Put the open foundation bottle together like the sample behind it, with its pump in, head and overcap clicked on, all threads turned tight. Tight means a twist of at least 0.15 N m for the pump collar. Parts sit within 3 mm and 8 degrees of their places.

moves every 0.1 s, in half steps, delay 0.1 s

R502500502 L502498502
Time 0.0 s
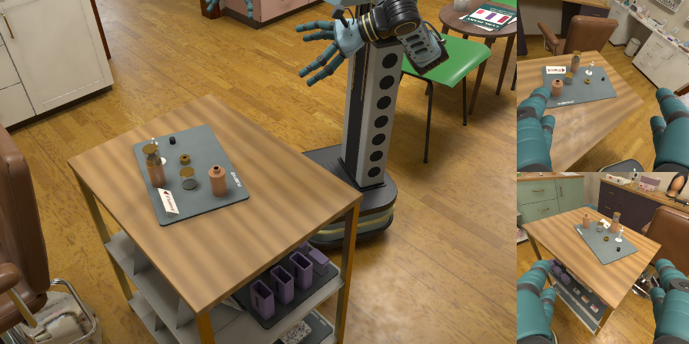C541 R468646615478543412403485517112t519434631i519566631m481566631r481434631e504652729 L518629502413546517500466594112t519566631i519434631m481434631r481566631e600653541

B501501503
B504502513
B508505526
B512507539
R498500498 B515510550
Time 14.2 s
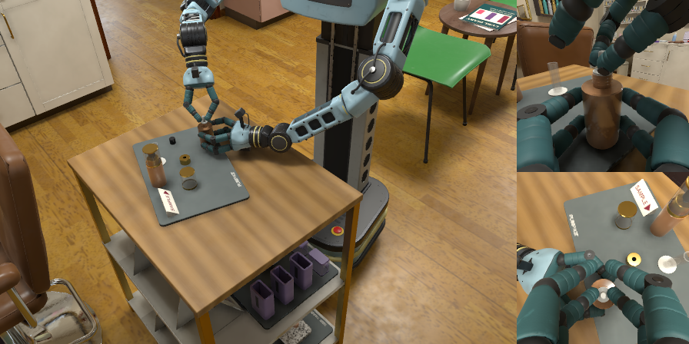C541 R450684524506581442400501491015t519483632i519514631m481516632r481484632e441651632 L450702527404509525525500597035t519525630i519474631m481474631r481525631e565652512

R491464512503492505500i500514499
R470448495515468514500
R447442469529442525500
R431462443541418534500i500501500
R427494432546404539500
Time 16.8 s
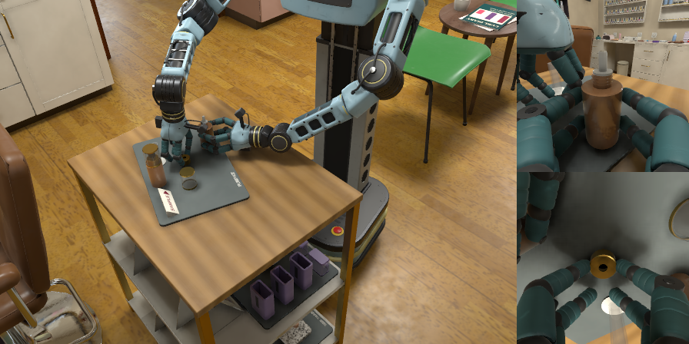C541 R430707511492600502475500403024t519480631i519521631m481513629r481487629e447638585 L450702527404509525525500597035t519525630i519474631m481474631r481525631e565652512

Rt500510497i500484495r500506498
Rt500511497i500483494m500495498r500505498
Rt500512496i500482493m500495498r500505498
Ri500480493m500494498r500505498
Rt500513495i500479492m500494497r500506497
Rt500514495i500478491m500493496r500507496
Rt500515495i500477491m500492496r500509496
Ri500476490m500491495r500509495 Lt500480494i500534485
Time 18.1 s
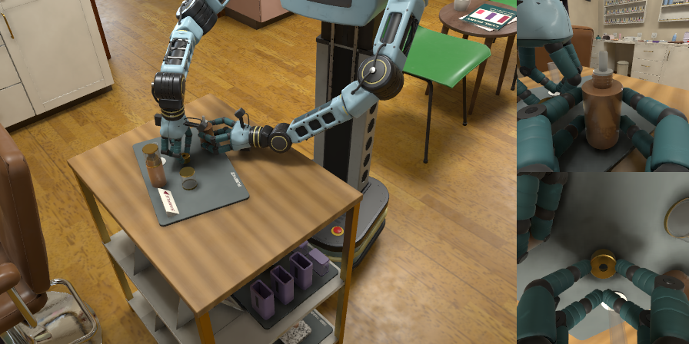C541 R430704511492600502475500403023t519481630i519520631m481505626r481494626e446638585 L450702527404509525525500597035t519525631i519474631m481474631r481525631e565652512

R530354521493498505500
R553358545493498505500
R572388580498498502500
R579424602507500497500
R564470595
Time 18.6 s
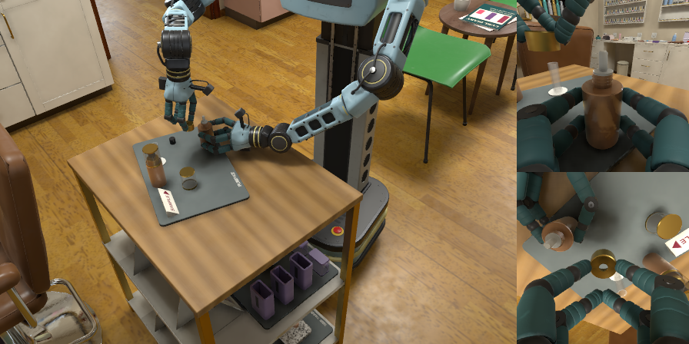C541 R438679517490599497476495403023t519481630i519520631m481505626r481494626e438634593 L450702527404509525525500597035t519525631i519474631m481474631r481525631e565652512

R545504572511502496500
R524516540
hold
R506506508
hold
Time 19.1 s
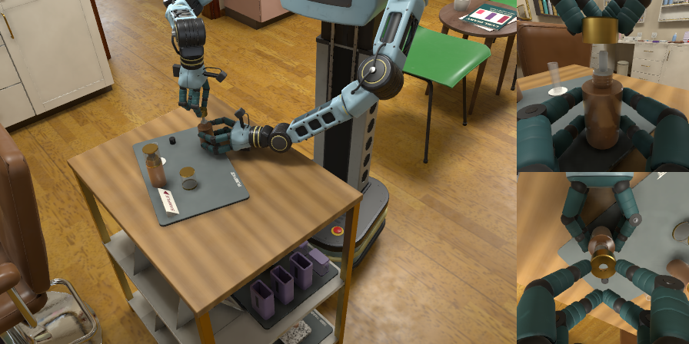C541 R445679528491600502475500403023t519481630i519520631m481505626r481494626e435636602 L450702527404509525525500597035t519525631i519474631m481474631r481525631e565652512

hold
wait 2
R502500502500500498500
R502502502499500496500
R502506502
R502508500
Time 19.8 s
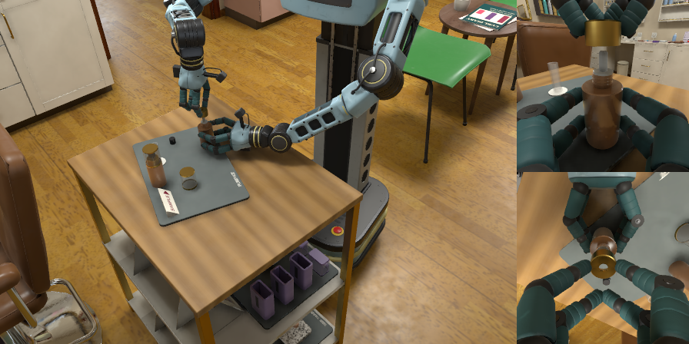C541 R445680529493600502475500403023t519481630i519520631m481505626r481494626e435636602 L450702527404509525525500597035t519525631i519474631m481474631r481525631e565652512

R502512500
R504512501
R504514501
R503514503
R502514502
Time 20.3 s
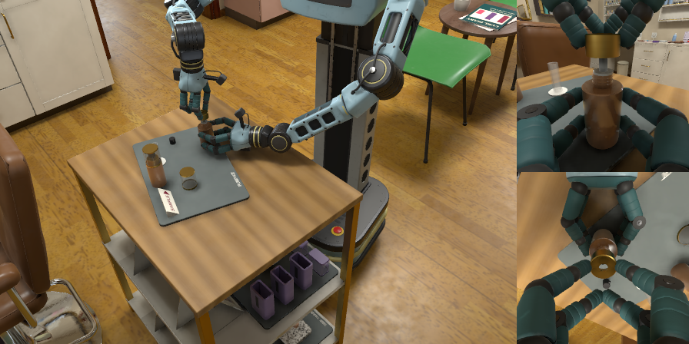C541 R445682529494600502475500403023t519481630i519520631m481505626r481494626e435637602 L450702527404509525525500597035t519525631i519474631m481474631r481525631e565652512

R502514502
R502514500
R502514500
R502514500
R502514500
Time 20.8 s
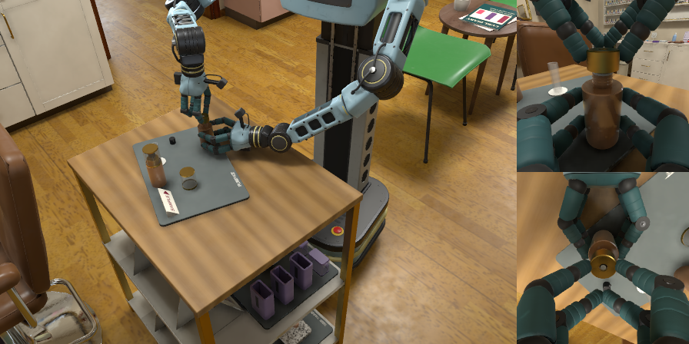C541 R445685529494600502475500403023t519481630i519520631m481505626r481494626e436638603 L450702527404509525525500597035t519525631i519474631m481474631r481525631e565652512

R502514500
R502514500
R502514502
R503514503
R503514503
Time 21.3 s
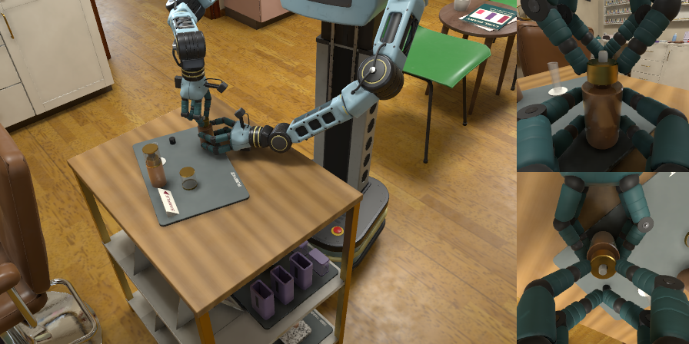C541 R445688529494600502475500403023t519481630i519520631m481505626r481494626e436639603 L450702527404509525525500597035t519525631i519474631m481474631r481525631e565652512

R502498500
hold
hold
hold
hold
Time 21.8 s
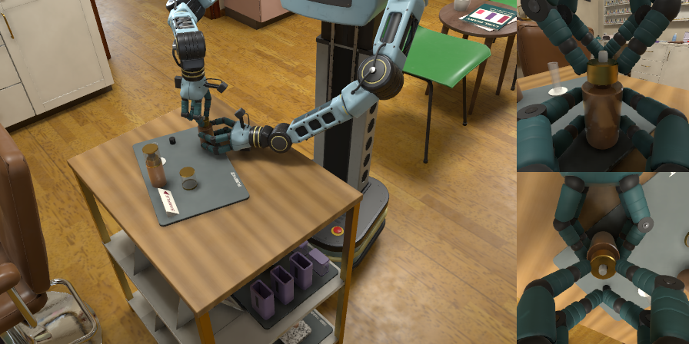C541 R445688529494600502475500403023t519481630i519520630m481505626r481494626e436639603 L450702527404509525525500597035t519525631i519474631m481474631r481525631e565652512

hold
R505498505499526504500
R506498510501554504500i500474489r500511495
R511498515501596504500
R515500516502628502500
R519500517500652502500e517524496
R522500513500662500500e509512496
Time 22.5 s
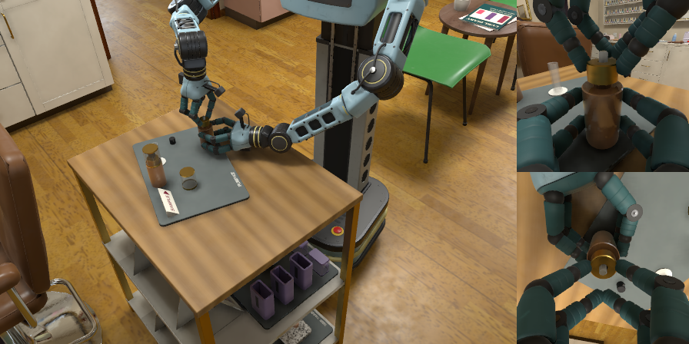C541 R446687530493600505440500420023t518481630i519520631m481506626r481494627e438641603 L450702527404509525525500597035t519525631i519474631m481474631r481525631e565652512

R524500510500666500500t500515495i500475489r500509495e502502498
R525500506500668500500e500498498
R527500500500668500500e502502498
R526500496500668500500t500514495m500491495e511512498
R523500489500668500500i500476490r500508496e519524496
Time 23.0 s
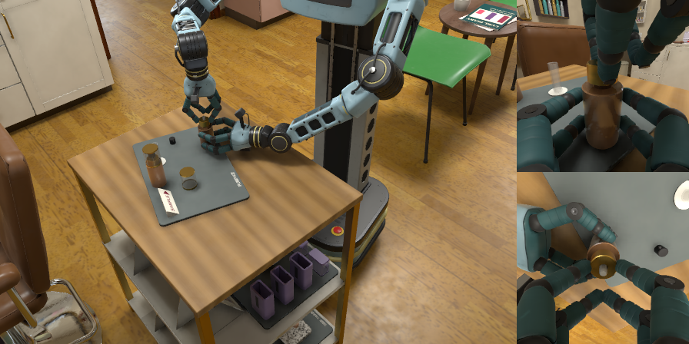C541 R450688532501600508401500515023t518481630i519520631m481506627r481494627e439643603 L450702527404509525525500597035t519525631i519474631m481474631r481525631e565652512

R522500486500660500500m500492496e526530496
R515500489500620500500e521524497
hold
hold
R504500501
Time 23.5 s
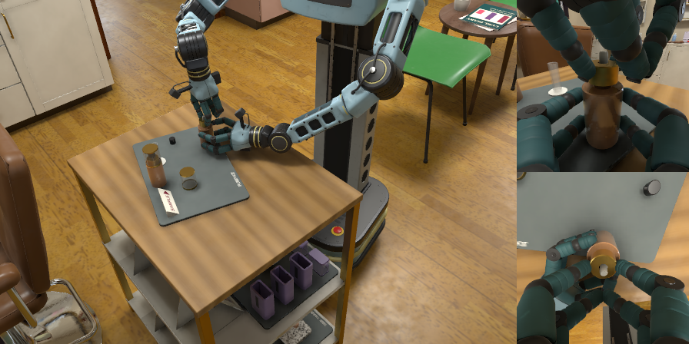C541 R454688529507600504453500588023t518481630i519520631m481506627r481494627e442647602 L450702527404509525525500597035t519525631i519474631m481474631r481525631e565652512

hold
hold
R503500505500500500500t500510497i500482493m500494497r500506497
R503500507500496498500t500504499i500494498m500498499r500502499
R500500508500476498500t500499500i500501500m500501500r500499500
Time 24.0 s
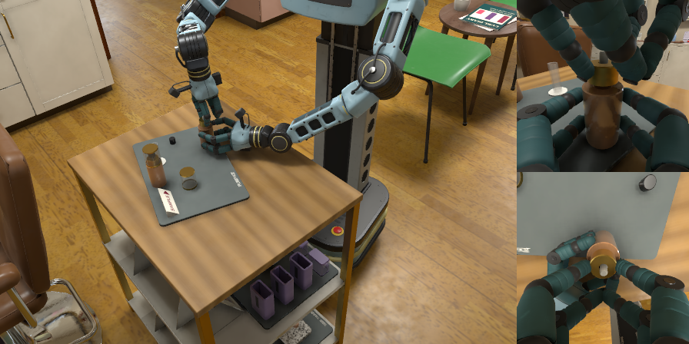C541 R454688529507600503457500590023t518481631i519520631m481506627r481494627e442647602 L450702527404509525525500597035t519525631i519474631m481474631r481525631e565652512

R497500512500446498500t500497500i500503500m500503500r500497500
R491500512500406500500t500496500i500505500m500505500r500495500
R486500515500372500500t500493500i500508500m500514503r500486503
R483498512500350500500i500504500m500516503r500485503
R479498510500340500500t500498500m500514503r500487503
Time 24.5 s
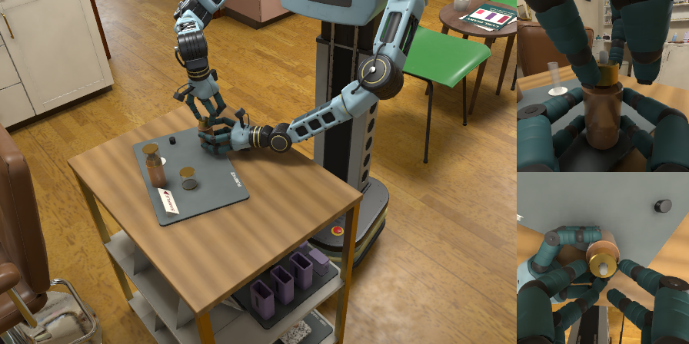C541 R452688531505600507419500559037t518474631i519527631m481515628r481485628e441645603 L450702527404509525525500597035t519525631i519474631m481474631r481525631e565652512

R478498505500336500500r500492502e474462498
R477498501500334500500m500505501r500495501e474460498
R478498497500334500500
R479498491500334500500
R483498486500334500500
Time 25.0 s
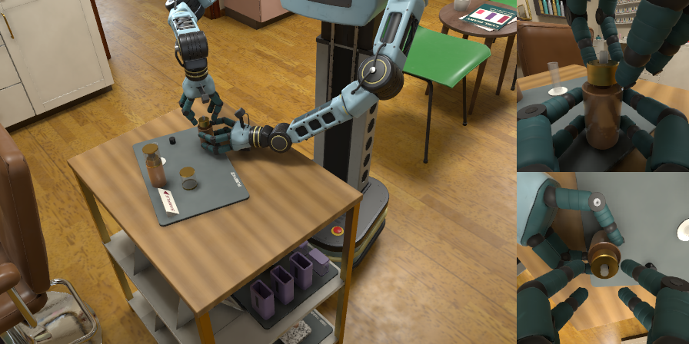C541 R448688532496600508410500457038t518473631i519527631m481526631r481474631e436639603 L450702527404509525525500597035t519525631i519474631m481474631r481525631e565652512

R486498482500334500500
R490498479500334500500
R495500478500334500500r500499500
R501500476500334500500e489472495
R507500477500334500500
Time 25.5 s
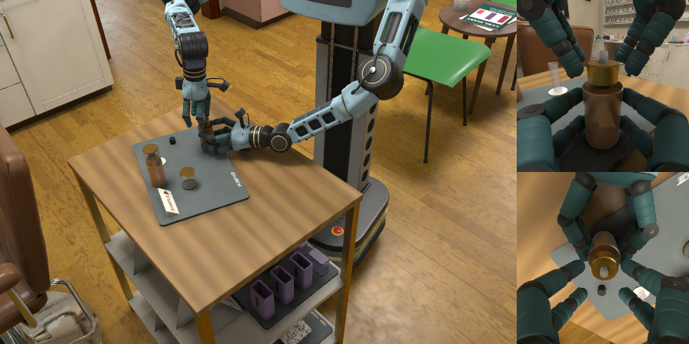C541 R445688528492600500497500400038t518473631i519527631m481527631r481473631e433634603 L450702527404509525525500597035t519525631i519474631m481474631r481525631e565652512

R513498478500334500500
R516498483500334500500
R520498486498334500500
R523498489498334500500
R526498496498332500500
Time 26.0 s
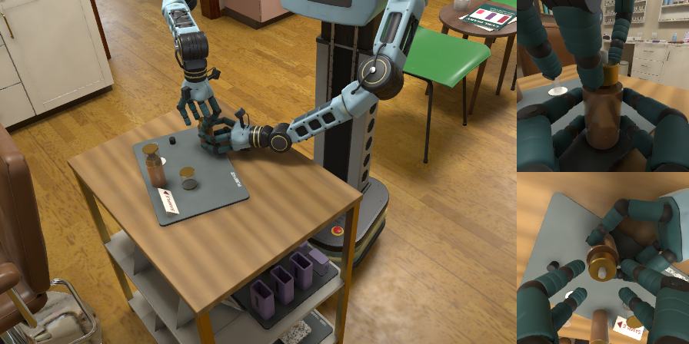C541 R447688524496600493588500452038t518473631i519527631m481527631r481473631e432629602 L450702527404509525525500597035t519525631i519474631m481474631r481525631e565652512

R527498500500332500500
R525498506500334500500e495482495
R524498510500334500500
R521500515500334500500
R518498519500334500500
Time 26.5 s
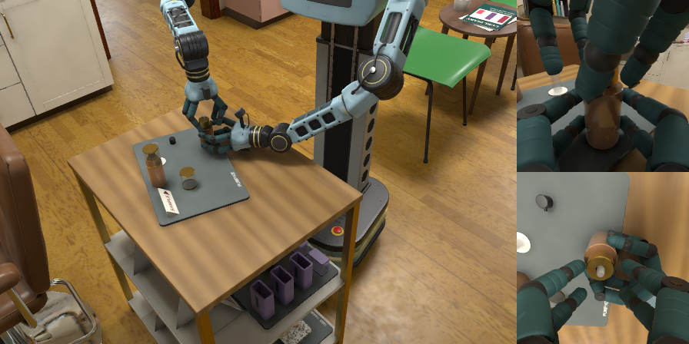C541 R452688524505600493583500556038t518473631i519527631m481527631r481473631e431627602 L450702527404509525525500597035t519525631i519474631m481474631r481525631e565652512

R513498524500334500500
R509498523498342500500
R506500518500382498500
R504500511500430498500
R503498507500468500500
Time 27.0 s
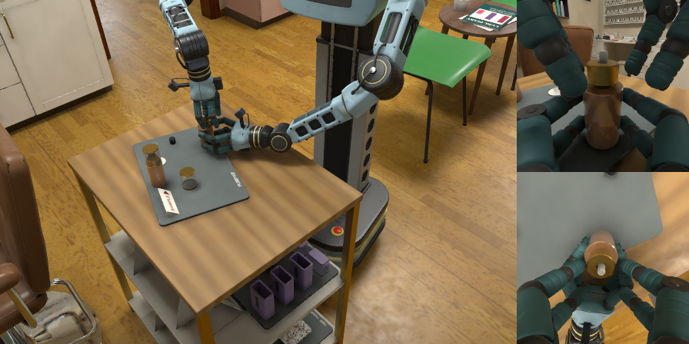C541 R454688528508600500499500600038t518473631i519527631m481527631r481473631e430625602 L450702527404509525525500597035t519525631i519474631m481474631r481525631e565652512

R502498502
hold
hold
hold
R500498500t500505500i500495500m500495500r500505500
R500496500500502500500t500511500i500489500m500489500r500511500
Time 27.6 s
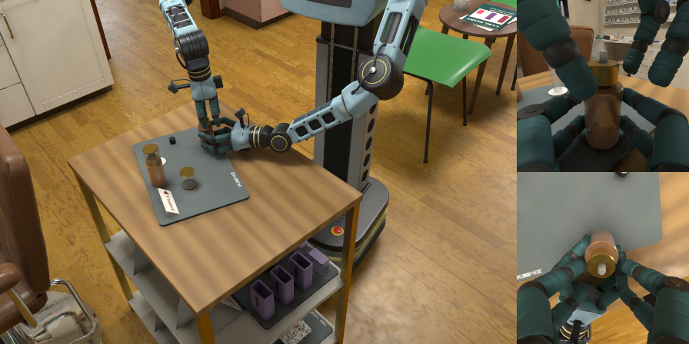C541 R454688528508600501490500600038t518473631i519527631m481527631r481473631e430625601 L450702527404509525525500597035t519525631i519474631m481474631r481525631e565652512

Rt500511500i500489500m500489500r500511500
R500498500500504500500t500501499i500498499m500498499r500502499
R500498500500514500500t500508496i500487495m500489495r500511495
R500498498500528500500t500518492i500473487m500477488r500524488
R501498496500540500500t500524489i500466481m500470482r500531482e500498498
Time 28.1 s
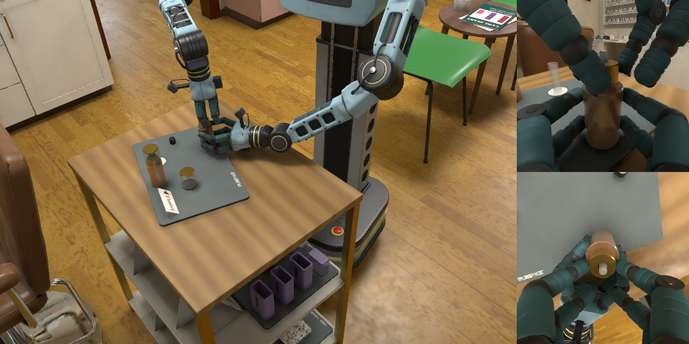C541 R454688528509600501494500600024t518479630i519520630m481513628r481486628e430625601 L450702527404509525525500597035t519525631i519474631m481474631r481525631e565652512

R501498494500546500500m500479487r500521487
R499498494500548500500t500526488i500464480m500480488r500520488
R499498494500548500500
R499496494500548500500
R499496496500546500500m500480488
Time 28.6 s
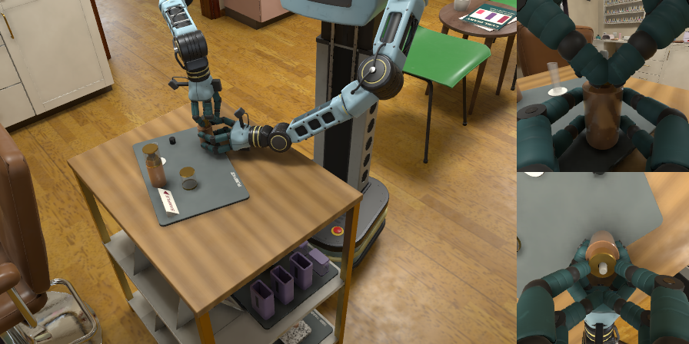C541 R454688527509600498523500597022t518481630i519519630m481505625r481495625e430625601 L450702527404509525525500597035t519525631i519474631m481474631r481525631e565652512

R499498496500534500500
R500498498
hold
hold
hold
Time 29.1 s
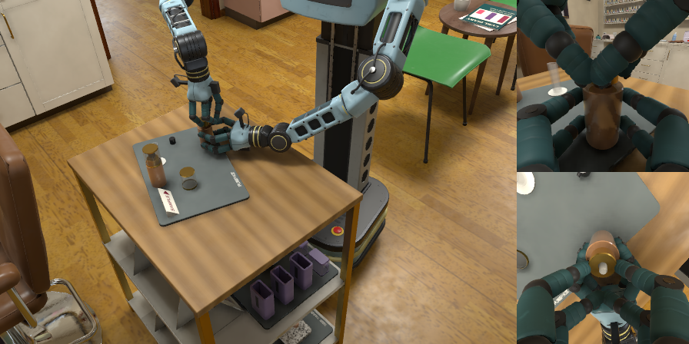C541 R454688526509600497540499592022t518481630i519519630m481505625r481495625e430625601 L450702527404509525525500597035t519525631i519474631m481474631r481525631e565652512

hold
R500496500500526502500t501524489i500465481m500481488r500519488
R499496496499554504500t501523490i500466482m500482489r500518489
R494496492499594504500t501523491i499467483m500483490r500517490
R488496489500626502500e502504500
R484496490500648500500t500522491i499468484
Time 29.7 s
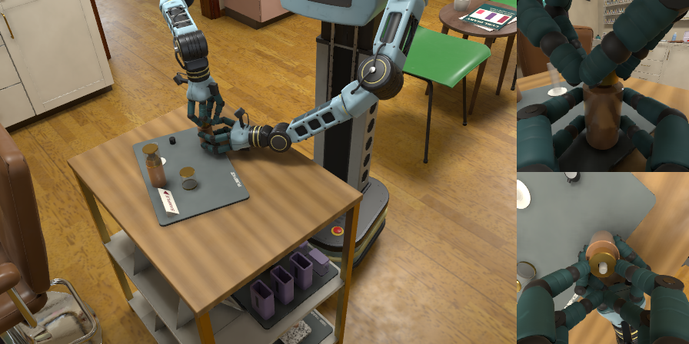C541 R453688525507600495559500581022t519480630i519519630m481505625r481495626e430626602 L450702527404509525525500597035t519526631i519475631m481474631r481525631e565652512

R481496492500658500500i499469484m500484491r500516491
R480498497500662500500t500521491i499470485m500485492r500515492
R479498501500664500500m500486492r500514492
R480496508500664500500t500520492i499471486
R481496512500664500500m500487492r500513492e504512499
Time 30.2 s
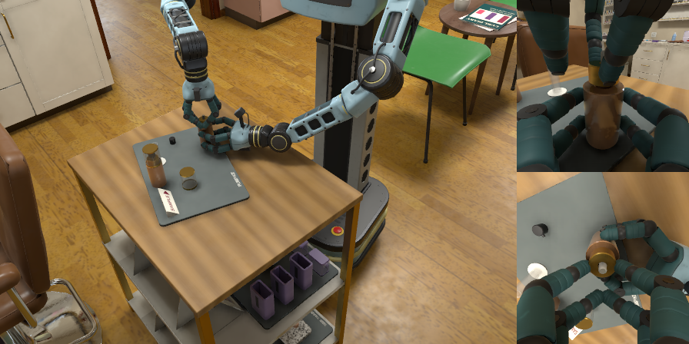C541 R449688523499600491600500494022t518480630i519519630m481505626r481494626e431628602 L450702528404509525525501597035t519526631i519475631m481474631r481525631e565652512

R484496517500664500500i499472487m500487493r500513493
R487498520500664500500
R493498523500664500500
R499498524500662500500t501519493i499472487m500488494r500512494
R504498526500662500500t501518493i499473487m500489494
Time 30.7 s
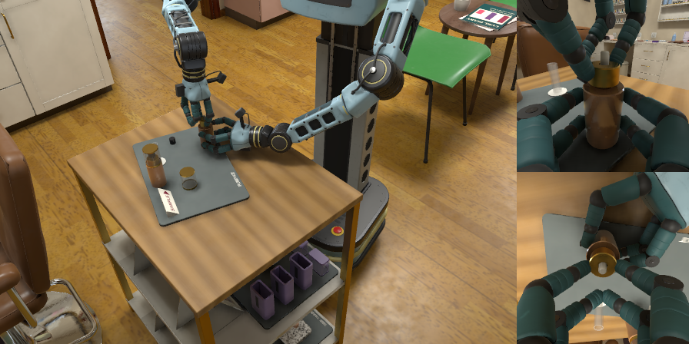C541 R445688526493600496542499409022t518481630i519520631m481505626r481494626e432631603 L450702527404509525525501597035t519526631i519475631m481475631r481525631e565652512

R509496525500664500500i499473487r500511494e511520498
R513498524500664500500t500517493i499474488m500490494
R517498522500664500500t500517494i499474489m500490495r500510495
R521498517500664500500
R524496514500664500500
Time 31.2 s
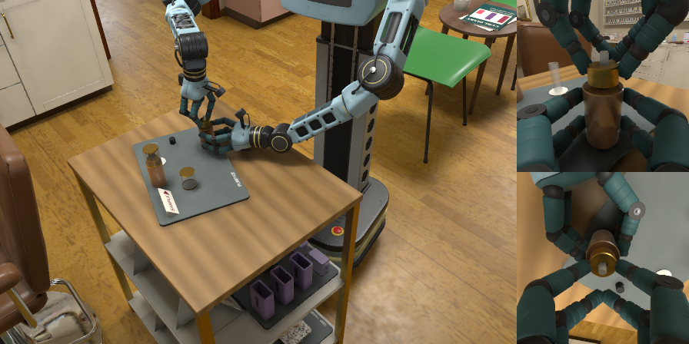C541 R446688530493600504441499419023t518481630i519520631m481505626r481494626e434635603 L451702527403509525525500597035t519525631i519475631m481475631r481525631e565652512

R527496508498664500500t501516494i499475489m500491495r500509495e519530496
R528498504498664500500i499475489e519530498
R527498498498664500500t500515495i499476490m500492496r500508496e521530497
R526498494498662500500i499476490e523532497
R523498489498662500500
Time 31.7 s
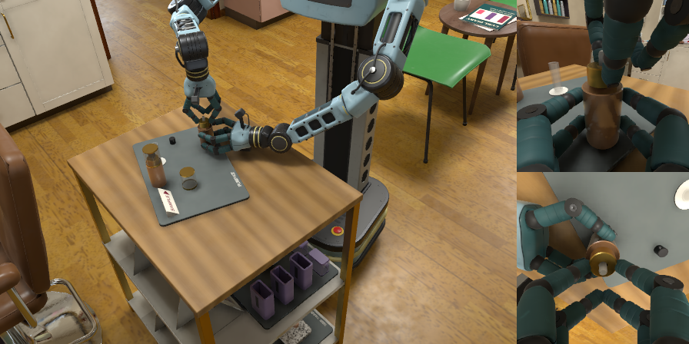C541 R450688532501600508401499514023t519481630i519520631m481506626r481494626e438641603 L450702527403509525525500597035t519525631i519474631m481475631r481525631e565652512

R520498486500656500500
R515498489500616500500i499477490m500493496r500507496
R508498494500570500500t501514495i499477491m500493497
Ri499478491r500507497
Ri499478491m500494497
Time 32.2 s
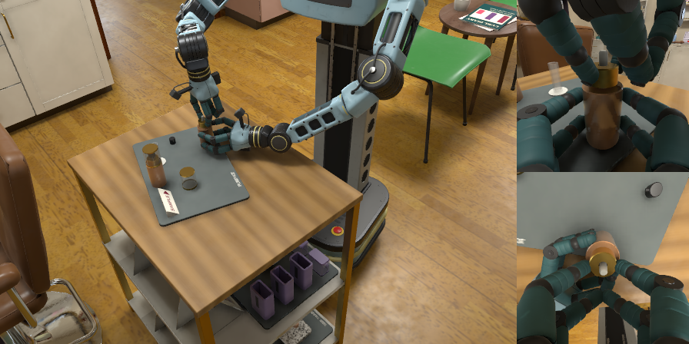C541 R453688530507600504449500586023t518481631i519520631m481506626r481494626e442647603 L450702527404509525525500597035t519525631i519474631m481475631r481525631e565652512

hold
hold
Rt500511497i499483494m500495498r500505498
R500498500500496498500t500504499i500494498m500498499r500502499
R499498504500474498500t500499500i500501500m500501500r500499500
R496498507500446498500t500497500i500503500m500503500r500497500
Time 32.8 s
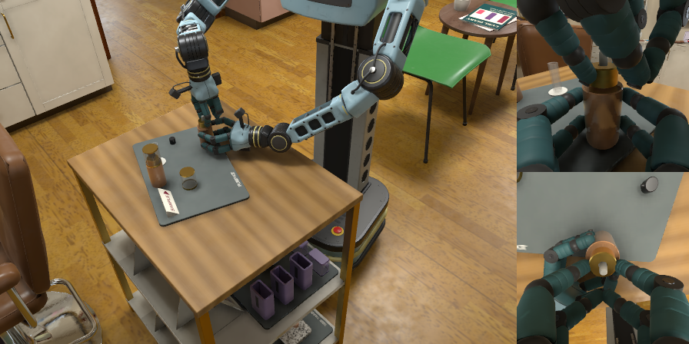C541 R453688530507600504453500588024t519480631i519520631m481506627r481494627e442647603 L450702527404509525525500597035t519525631i519474631m481474631r481525631e565652512

R491498510498408500500t500495500i500505500m500505500r500495500
R487498513498378500500t500492500i500508500m500514503r500486503
R483498512498358500500t500495500i500505500m500515503r500485503e473464500
R481500510500348500500t500499500i500502500m500513503r500487503
R478498505500344502500t500501500m500509502r500492502
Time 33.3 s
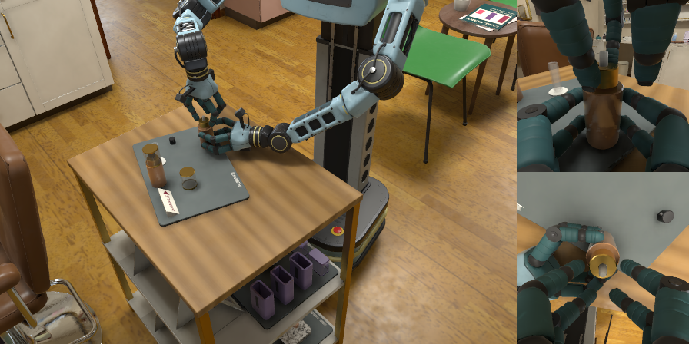C541 R451688531505600507412501548039t519472631i519528631m481518629r481482629e440644603 L450702527404509525525500597035t519525631i519474631m481474631r481525631e565652512

R477498501500342502500i500499500r500495501
R479498495500342500500
R481498492500342500500
R484498488500342500500
R487498485500342500500m500501500e484470496
